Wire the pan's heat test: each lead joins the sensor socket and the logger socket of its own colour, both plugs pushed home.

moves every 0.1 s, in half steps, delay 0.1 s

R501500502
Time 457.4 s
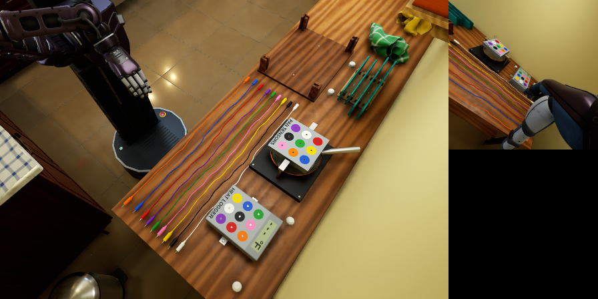C563 R433649385500600500574500433081t513490603i518589604m503590605r489590602l476588586e349604384

Rm500499500
Ri498500500m500484499r500491501l500498501
Ri496500500m500463488r500464495l502480506
Ri496500500m501452468r502446473l505455497
Ri497500500m502463463r502455456l506448474
Rm502483472l504465460
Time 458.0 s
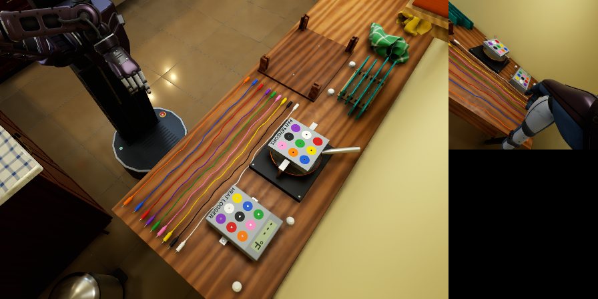C563 R433649385500600500574500432063t513490603i514589604m504541578r491537579l480545584e349604384

hold
Rm500498494l500499486
Rm500499496r500500498l501500498
R501496504r500500498l501500498
R501486504e500486500
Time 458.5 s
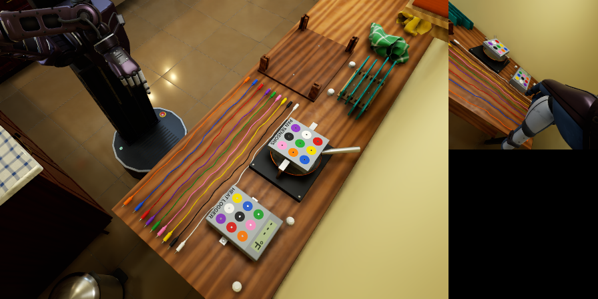C563 R433649385500600500574500432061t513489603i513589604m505536563r491533559l482532552e349604384

R500472503r500500498e500472500
R501460502l500500499e499462498
R501452502e500458500
R501448502r500500499e498456501
R501452504e498456501
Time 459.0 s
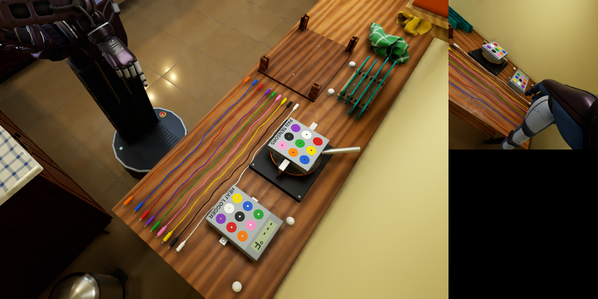C563 R433638385500600500574500433061t513489603i513589604m505536563r491533557l482532550e349595384

R501456504r500501499e500458500
R501458502e500458500
R501458502e499458498
R501454502e500456500
R500456503e500458500
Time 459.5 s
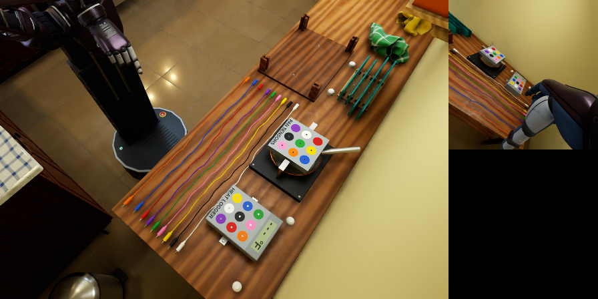C563 R433626385500600500574500433061t513489603i513589604m505536563r492534556l482532550e349583384

R500458503e500460500
R502460503e499460498
R502460503e500460500
R501462502e499460498
R500460503e499460498
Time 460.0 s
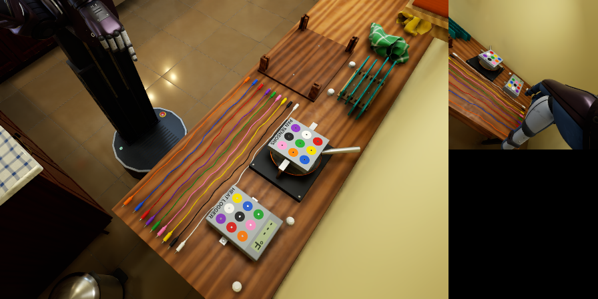C563 R433615385500600500574500433061t513489603i513589604m505536563r492534556l482532550e349572384

R500464503e499460498
R502476503e500466497
R502488503
hold
hold
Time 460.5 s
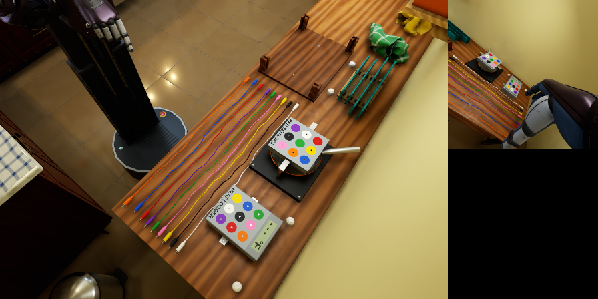C563 R433610385500600500574500432061t513489603i513589604m505536563r492534556l482532550e349565384

hold
hold
B501500502
B506500511
R501500502 B512499524
B519499537
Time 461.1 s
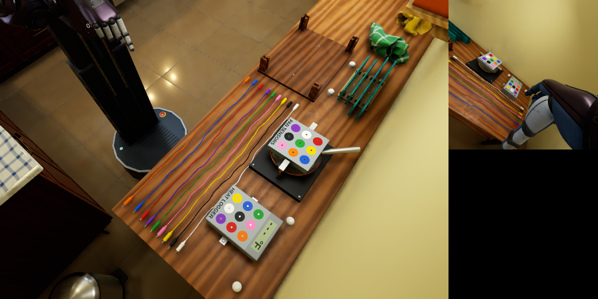C563 R435609386501600500575499434061t513489603i513589604m505536563r492534556l482532550e354566381

B525499549
B531499559
B534498567
B537499572
B538499574
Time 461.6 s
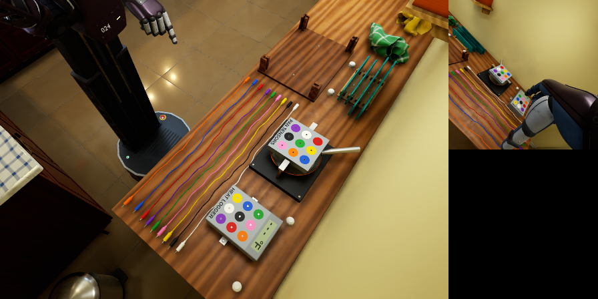C563 R465610392500600500587500451061t513489603i513589604m505536563r492534556l482532550e389566370

B538499574
B537499574
B535500569
B532499561
B527499552
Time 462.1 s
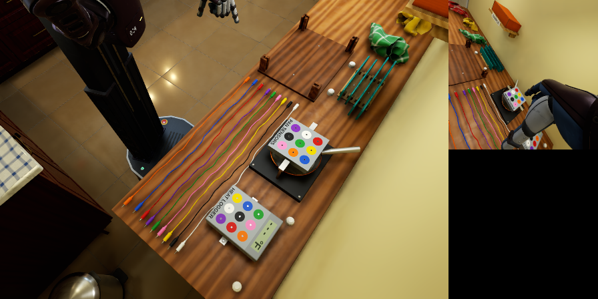C563 R500610409500600501597500477061t513489603i513589604m505536563r492534556l482532550e431565368

B521499543
B515499529
B508499516
hold
hold
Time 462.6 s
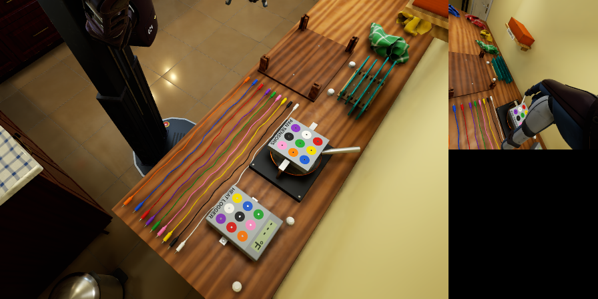C563 R514610420500600500599500489061t513489603i513589604m505536563r492534556l482532550e446566370

hold
hold
hold
E493501
E472503
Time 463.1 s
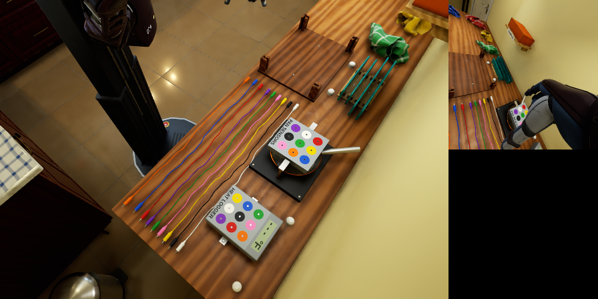C563 R513610420500600501599500488061t513489603i513589604m505536563r492534556l482532550e446566370

E439507
E407510
E384513
E377514
E387513
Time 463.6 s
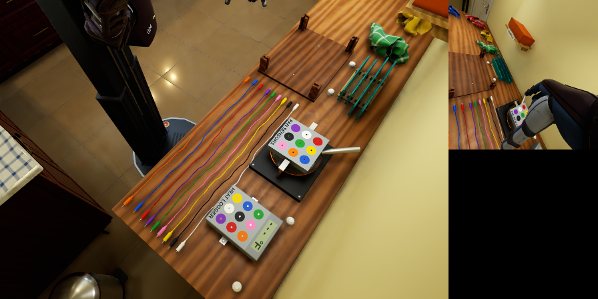C563 R513610420500600501599500488061t513489603i513589604m505536563r492534556l482532550e446566370

E414509
E449505
hold
hold
hold
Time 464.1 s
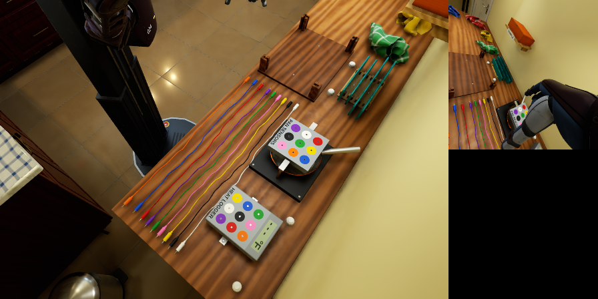C563 R513610420500600501599500488061t513489603i513589604m505536563r492534556l482532550e446566370

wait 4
R499500504
R500504506500496500500
R502508510500494500500
R504514513499492501500e518514493
R506518517500488503500e525522491
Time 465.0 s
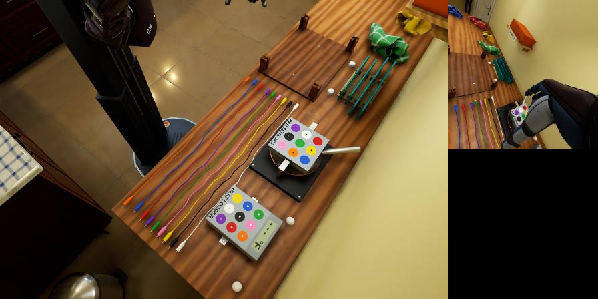C563 R513611421500600500600500491061t513489603i513589604m505536563r492534556l482532550e448567369

R507522518500486503500e527526490
R507524521501484501500e530528490
R508528524501482501500e534532488
R508530527503480503500e537538488
R508534527504478501500e538546487
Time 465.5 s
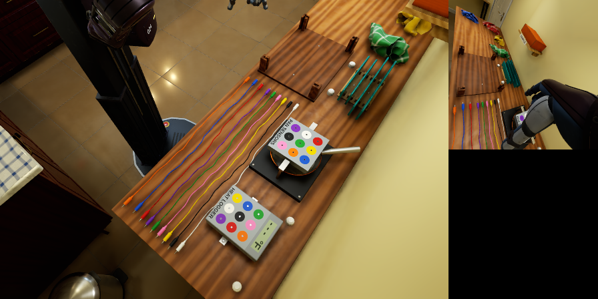C563 R515618426498600501600502506061t513489603i513589604m505536563r492534556l482532550e456575367

R509536528506476500500e538552484
R508536527506476500500e538558484
R508536527507476498500e538566484
R508538524510478498500e535574481
R507538521511478497500e529576481
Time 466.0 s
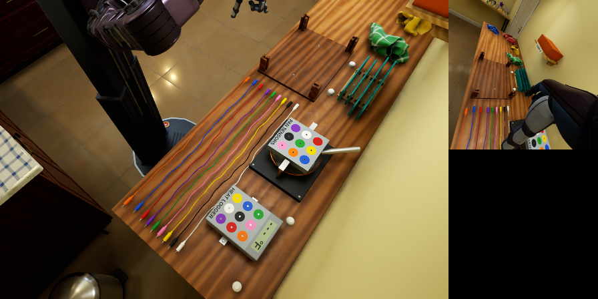C563 R518627432497600506596501527061t513489603i513589604m505536563r492534556l482532550e466591363

R507538518511480494500e525584480
R510536513513482493500e519588480
R511538505514486491500e511590480
R511538500514488491500e505594483
R513538493513492490500e495598479
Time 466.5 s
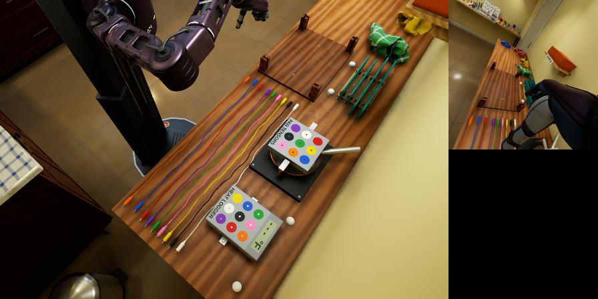C563 R521637435501599517590492542061t513489603i513589604m505536563r492534556l482532550e471614358

R514540483511496488500
R515544473511500488500
R512546464510502487500e470610485
R510548455507506487500e466630492
R510556440503512489500e452606490
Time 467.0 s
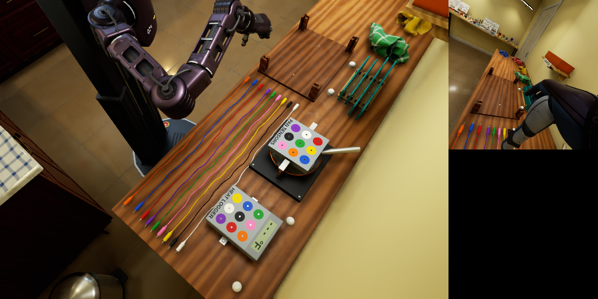C563 R525649428511596527588478542061t513489603i513589604m505536563r492534556l482532550e464639353

R507556432497514489500e442580485
R501558426494516489500e435574487
R494560419490518490500e429566487
R487562413486518492500e425558489
R481562407481520493500e422546489
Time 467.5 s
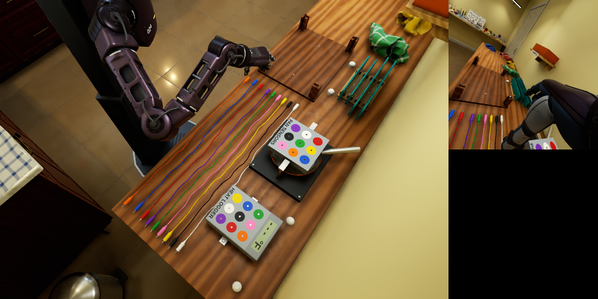C563 R526664408524595520590471531061t513489603i513589604m505536563r492534556l482532550e447658350

R476560404477520495500e421536490
R470556404474520498500e422530492
R467552402474522498500e425528497
R467548399477528500500e428532506
R464550393483534503500e432538515
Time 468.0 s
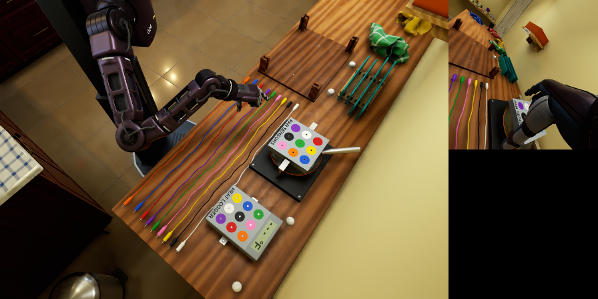C563 R519679380529595495594472519061t513489603i513589604m505536563r492534556l482532550e427666349

R455554385486540506500e431540522
R441558379485542510500e428538528
R424558377483542512500e426530528
R409554381482542516500e427522527
R398548387482542519500e428516525
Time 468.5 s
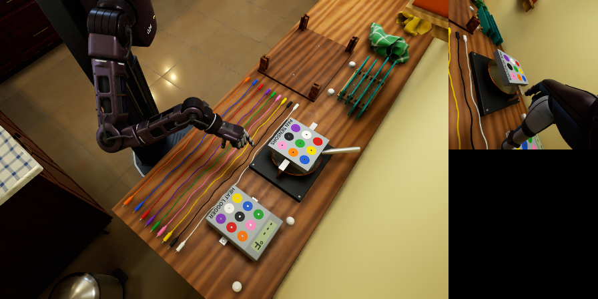C563 R503693347517595473597479488061t513489603i513589604m505536563r492534556l482532550e407675355

R389542393482540519500e430508527
R384536399481536520500e431504525
R381526410482534522500e438498524
R383518420482532522500
R388510431483530520500
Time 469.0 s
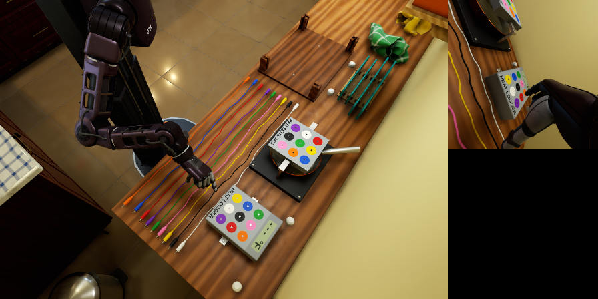C563 R472702319489589456591492459061t513489603i513589604m505536563r492534556l482532550e389675361

R397506442485526519500
R406500454486522517500
R417498462489520514500
R433494472490516513500
R449494478493512510500
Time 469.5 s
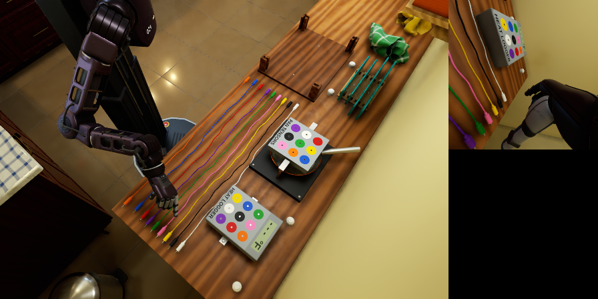C563 R445702305466580450581498442061t513489603i513589604m505536563r492534556l482532550e379672366

R466496486496508507500
R481498493497504506500
R496498499497502503500
R501498501
hold
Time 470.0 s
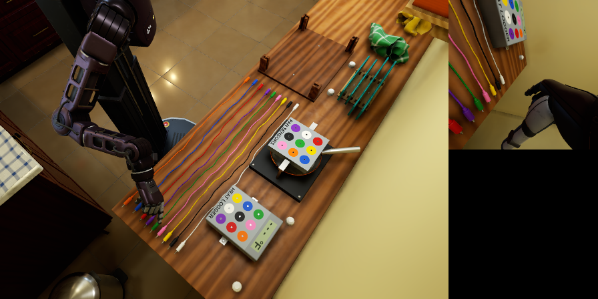C563 R438701302460577450578500438061t513489603i513589604m505536563r492534556l482532550e377671366

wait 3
R503498503
hold
hold
R503500503
hold
R501502501t500505501i500495501
R503518500t500512501i500489501
R503538497t500512501i500486501
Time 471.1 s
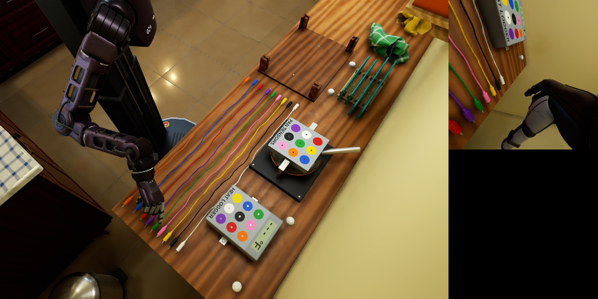C563 R439702302460577450578500438053t513494604i513583605m505536563r492534556l482532550e377672367

R503558494t500513500i500487500
R503570494t500512500i500487500
R504570496t500512500i500487500
R503564497t500513500i500488500
R500552500t500511500i500488500
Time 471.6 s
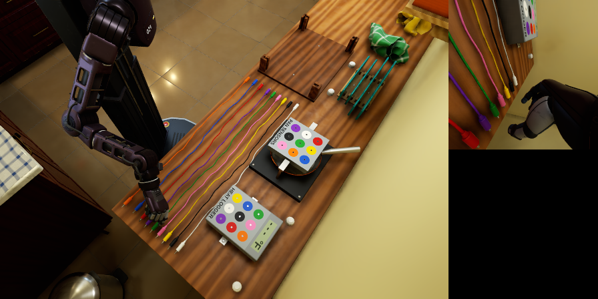C563 R439720300460577450578500438024t513513605i513563605m505536563r492534556l482532550e381678371

R501536501t500509500i500496500
R501520501t500508500i500496500
Rt500503500i500497500
Rt500499500i500499500
Rt500504499i500494499m500501499r500500499l500501499
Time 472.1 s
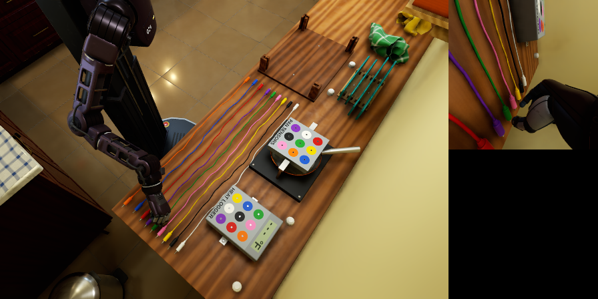C563 R439725300460577450578500438011t513522605i513556605m505536563r492534556l482532550e383680372

Rt500500499i499500500r500500499l500501500
Rt500506499i500495499
Rt500509498i501492498m500500497r500500498l500500498
Rt501513497i502488496r500500497
Rt500497501i500503501m500500501r500500501l500500501
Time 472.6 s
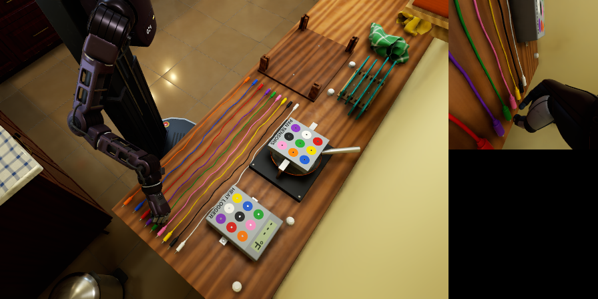C563 R439725300460577450578500438000t513531603i514547603m505537560r492534553l482533548e383680372

Ri499508502m500500502r500500502l500500501
Rr500500502
Rm500500501r500500501l500500501
hold
hold
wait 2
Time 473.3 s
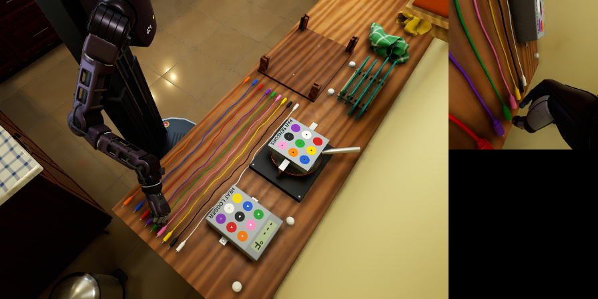C563 R439725300460577450578500438009t513524604i513554605m505537562r492534556l482533550e382680372

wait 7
R499510501
R496522499500498500500
R496526496
R494524494
R496514499
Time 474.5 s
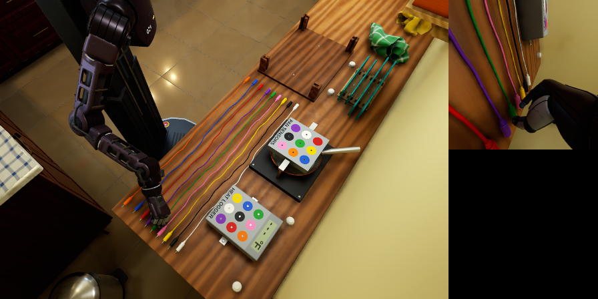C563 R438730298460577449579500438009t513524604i513554605m505537562r492534556l482533550e383681373

hold
hold
R501500501
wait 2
R501504501
R503508500
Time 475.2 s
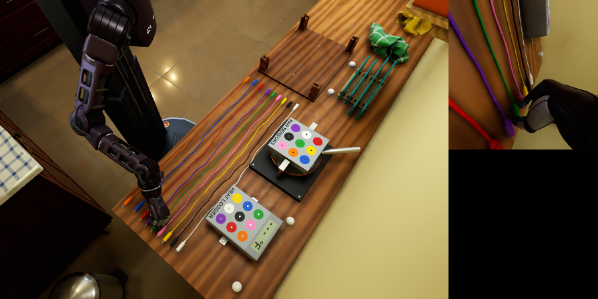C563 R438731298460577449579500438009t513524604i513554605m505537562r492534556l482533550e383681373

R503510500
R504510501
R501498501
hold
R500498500
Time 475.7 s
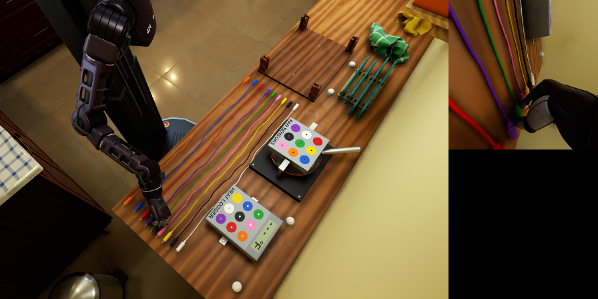C563 R438732298461577449579500438009t513524604i513554605m505537562r492534556l482533550e384681373

hold
hold
hold
R501502501
R501506501t500505500i500496500
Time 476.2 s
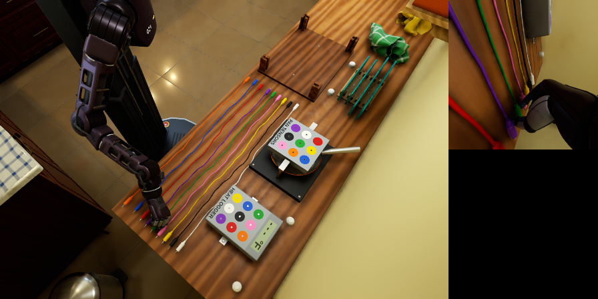C563 R438732298460577449579500438009t513524604i513554605m505537562r492534556l482533550e384681373

hold
Rt500505500i500496500
Rt500505500i500495500
Rt501505500i501495500
Rt501502499i501497499
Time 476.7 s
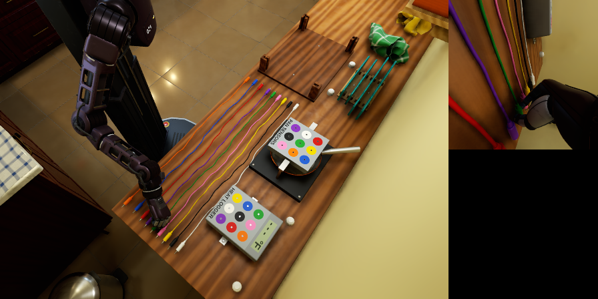C563 R438732298461577449579500438003t512528605i513551606m505537562r492534556l482533550e384682373

Rt501507497i501493497m500500499r500500499l501500499
R500502503501500501500t501512495i502488495m500500497r500500497l501500498
R500500503t501513495i502486495
R500492503t501512496m500500497l501500498
R500482503m500500497r500500498l501500498
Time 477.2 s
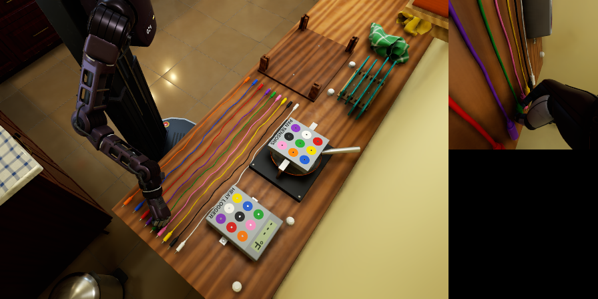C563 R438732298460577450579500438001t513530604i513551605m506537560r492534553l482533549e384681373

R501468501t501508498i502491497r500500498
R501462501t501504499i501494498m500500497r500500498l500500498
R501472501r500500498l500500498
Rt501506498m500500498
Rt500506498r500501499l500501499
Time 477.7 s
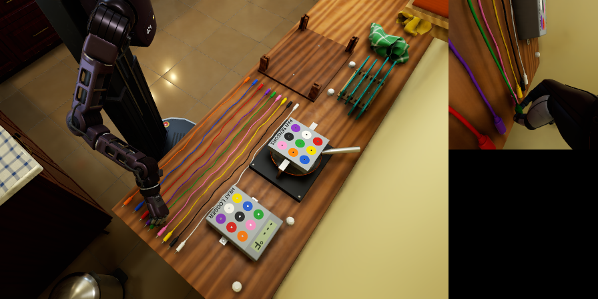C563 R438725298460577450579500439002t513529604i513550605m506537556r492533551l482533546e382679372

hold
R504496501
R517480503501500499500
R533464504504502493500
R544454503510506484500
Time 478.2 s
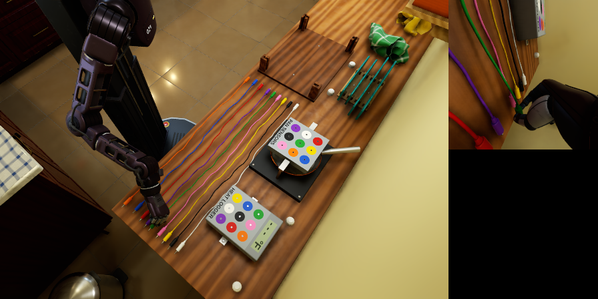C563 R440723298461578450579500438002t512529604i513550605m506537555r492534550l482534545e383679370

R550450503514510477500
R554452505518512473500
R559452505521512470500
R561456506519512469500
R564458506519512469500
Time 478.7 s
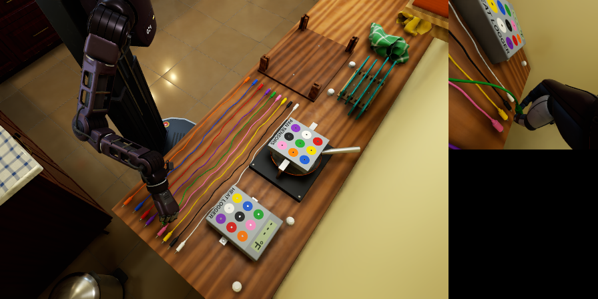C563 R454711300477591466572492431002t512529604i513550605m506537555r492534550l482534545e391679365

R565460507519512469500
R565464507519512469500
R565468507519512469500
R565470507519512469500
R567472509519512469500
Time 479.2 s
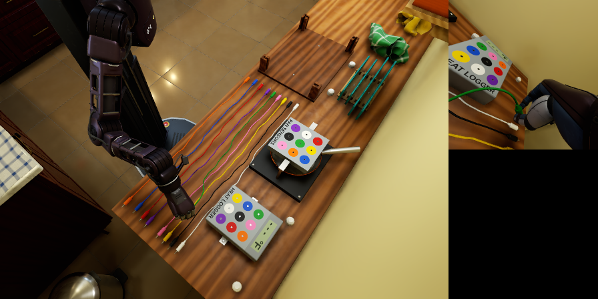C563 R472702302502599485560487421002t512529604i513550605m506537555r492534550l482534545e405681362

R567474509521512470500
R569474509519512469500e551502496
R569476509519512469500
R568480507519512469500t502507498r500501499
R569482509519512469500
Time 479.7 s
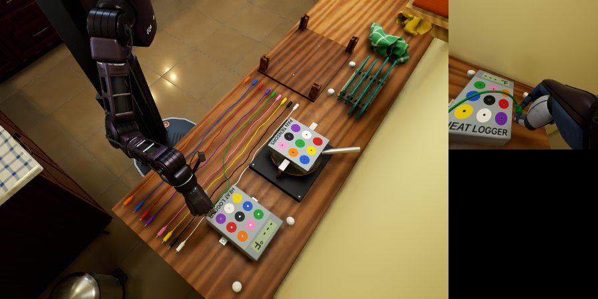C563 R491695304529596501547487413002t512529604i513550605m506537555r492534550l482534545e419682362

R571486507519512469500i500495499
R571490507519512469500t501506499i501495499
R571498504519512469500
R569510503519512469500
R558528498518512470500t500507498i501493498
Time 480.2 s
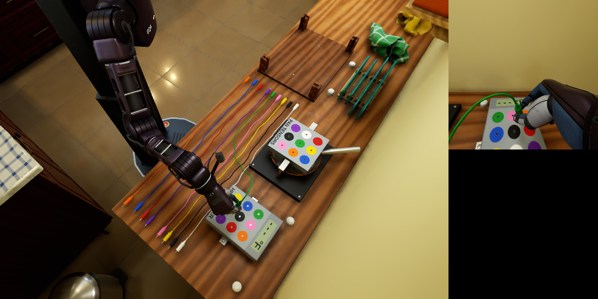C563 R511693305556582513534492406002t513529605i513551606m506537555r492535549l482534545e434683367

R548542493518512470500t500508497i501492497l500500499
R538550492517510474500t500509497i501491497m500500499r499501499
R530552495511508480500t501510496i501489496m500501498
R523546500505506489500t502512496i502489496r500501498l500501499
R516536501t502513495i502487495l500501499
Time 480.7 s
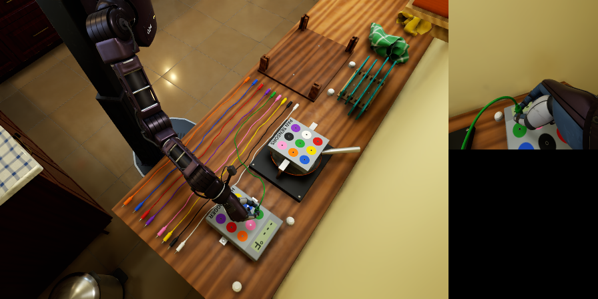C563 R523704304574565518524499403002t512529604i513550605m506538554r491536548l482534544e442683370

R509520503t502511496i502489496m500500499
Rt501507498i501494498
Rt501505499i501495499m500499500r500500501
Rm500499501l501499501
Rm500499502r500499501
